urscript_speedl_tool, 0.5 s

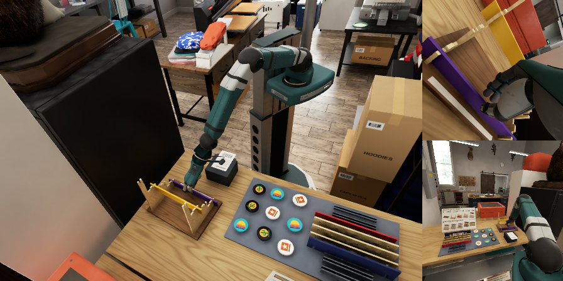R -204 901 667, -26 96 9, -53 -7 -84, 11, tips 15 34 124, 24 60 125, 6 60 125. Base. Camera 1845, -9 68 73, 99 13 0

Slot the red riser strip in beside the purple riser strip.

speedl(in_tool([0.029, -0.008, -0.044, -0.06, 0.03, 0.02]), a=5)
rq_move(222)
set_thumb([0.000, -0.002, 0.002])
set_index([0.000, 0.000, 0.000])
set_middle([0.000, 0.003, 0.002])
set_base([0.000, 0.000, 0.000])
